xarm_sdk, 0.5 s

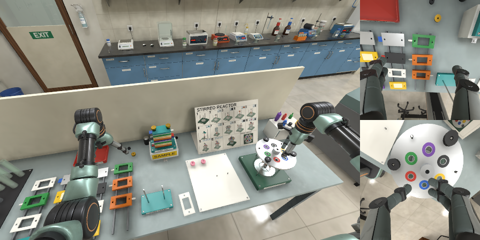R 431 -585 226, 0 -1 -100, 61 -79 0, 33, tips 0 -26 146, 12 24 147, -12 24 147. L 603 218 203, 0 0 -100, 0 -100 0, 126, tips 0 75 145, 12 -74 147, -12 -74 147. Base. Head -12 42. Camera 136 -20 795, 72 -16 -67, -21 -98 0
right.set_servo_cartesian([430.9, -585.4, 226.2, 179.8, 0.2, 37.8])
right.set_gripper_position(219)
right.move_thumb(0.0, -25.5, 145.8)
right.move_index(11.5, 24.3, 147.0)
right.move_middle(-11.5, 24.0, 146.9)
left.set_servo_cartesian([602.8, 217.5, 202.8, 179.9, -0.2, 0.0])
left.set_gripper_position(850)
left.move_thumb(0.0, 75.1, 145.4)
left.move_index(11.5, -74.1, 146.5)
left.move_middle(-11.5, -74.1, 146.5)
base.move(0.0, 0.0, 0.0)
head.move(-12.4, 42.2)

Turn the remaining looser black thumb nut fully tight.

right.set_servo_cartesian([430.5, -551.1, 224.6, 179.8, 0.3, 86.7])
right.set_gripper_position(218)
right.move_thumb(0.0, -25.6, 145.7)
right.move_index(11.5, 23.9, 147.0)
right.move_middle(-11.5, 24.8, 146.8)
base.move(0.0, 0.1, 0.0)
